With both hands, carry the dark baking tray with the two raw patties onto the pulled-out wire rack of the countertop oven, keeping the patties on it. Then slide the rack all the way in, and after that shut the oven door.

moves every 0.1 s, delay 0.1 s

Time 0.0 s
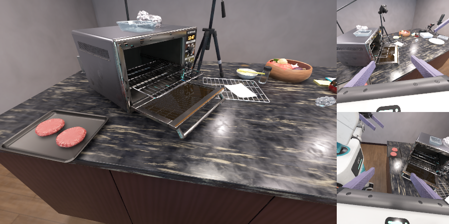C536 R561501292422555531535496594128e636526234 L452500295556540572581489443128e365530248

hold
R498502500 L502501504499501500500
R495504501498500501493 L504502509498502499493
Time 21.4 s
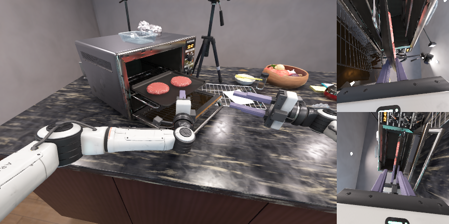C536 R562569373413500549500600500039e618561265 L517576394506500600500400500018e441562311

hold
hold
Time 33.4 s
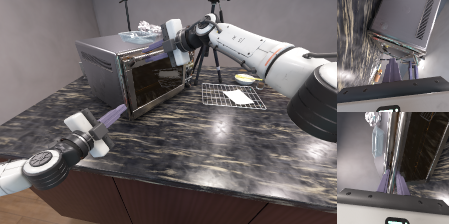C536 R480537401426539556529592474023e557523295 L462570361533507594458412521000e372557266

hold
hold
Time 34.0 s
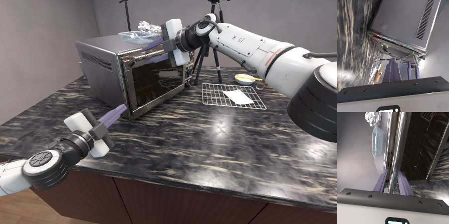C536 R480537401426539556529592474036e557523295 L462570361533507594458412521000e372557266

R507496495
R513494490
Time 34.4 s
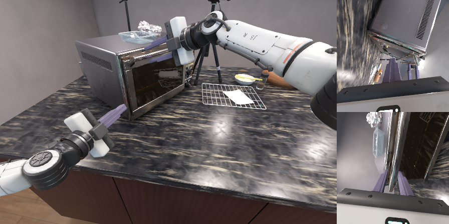C536 R486534397427539556529592474036e570520293 L462570361533507594457412521000e372557266

R526487479
R525487480
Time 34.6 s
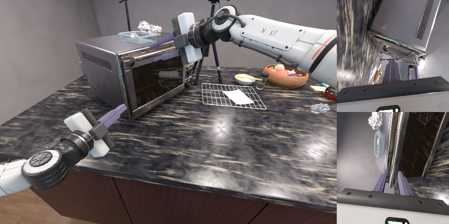C536 R490532394427539556529592475036e575518292 L462570361533507594458412521000e372557266

R523488482e529486486
R516492487
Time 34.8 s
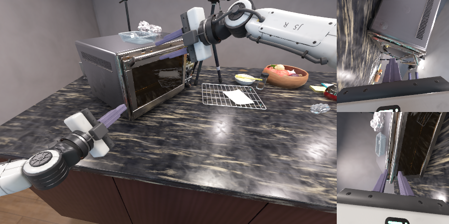C536 R496529389427539556529592475036e583515289 L462570361533507594458412521000e372557266

R509495492
R503498497
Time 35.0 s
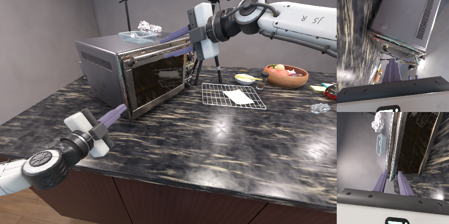C536 R499527387427539556529592475036e589512286 L462570361533507594458412521000e372557266

R501500499
hold
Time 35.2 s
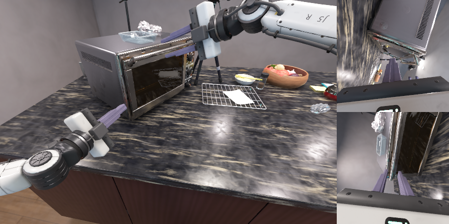C536 R499527386427539556529592474036e589512286 L462570361533507594458412521000e372557266

R500500500
L500500500500500500536
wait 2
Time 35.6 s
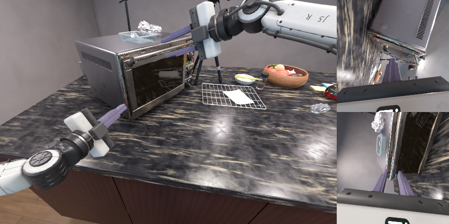C536 R499527386427539556529592474036e589512286 L462570361533507594458412521006e372557266

hold
hold
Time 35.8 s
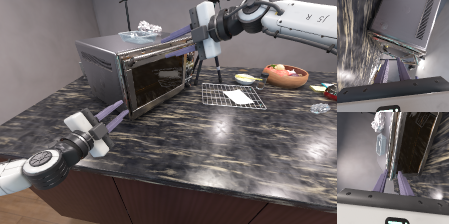C536 R499527386426539556529592474036e589512286 L462570361533507594458412521036e372557266

hold
hold
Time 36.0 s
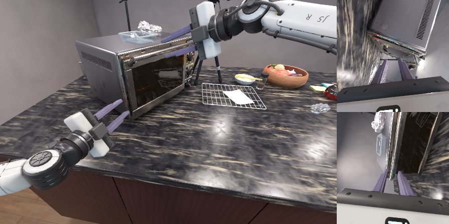C536 R499527386427539556529592474036e589512286 L462570361533507594458412521036e372557266

hold
hold
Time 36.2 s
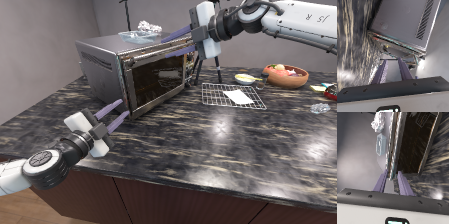C536 R499527386427539556529592474036e589512286 L462570361533507594458412521036e372557266

hold
hold
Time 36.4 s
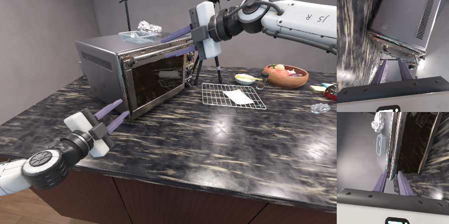C536 R499527386427539556529592474036e589512286 L462570361533507594458412521036e372557266

hold
hold
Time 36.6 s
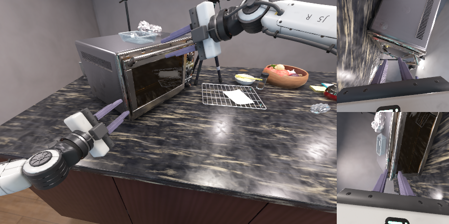C536 R499527386426539556529592474036e589512286 L462570361533507594458412521036e372557266

done
